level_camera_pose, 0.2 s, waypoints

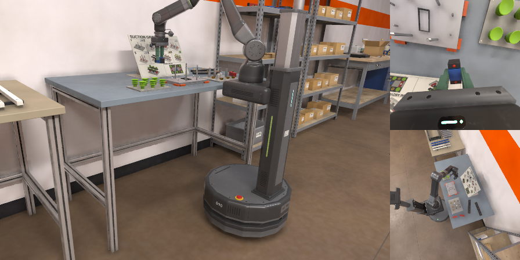R -207 163 1764, 0 100 0, -53 0 -85, 27. Base. Camera 1153, 1 33 94, 100 -5 0
R448541691500600500447500415027 B500500500

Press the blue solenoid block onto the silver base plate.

R460538691500600500441500419000
